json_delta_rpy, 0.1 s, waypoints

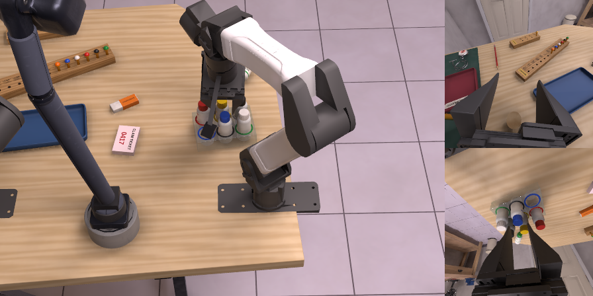R 205 -216 101, 35 -3 -94, 7 100 0, 33. L 266 337 119, 87 -25 -42, -37 -90 -23, 75. Camera -780 -229 1201, 63 1 -78, -1 -100 -2

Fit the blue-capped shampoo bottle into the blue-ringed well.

{"right": {"position": {"x": 6.0, "y": -2.1, "z": -10.0}, "rotation": {"roll": -0.1, "pitch": -0.7, "yaw": 0.4}, "grip": 0.38}}
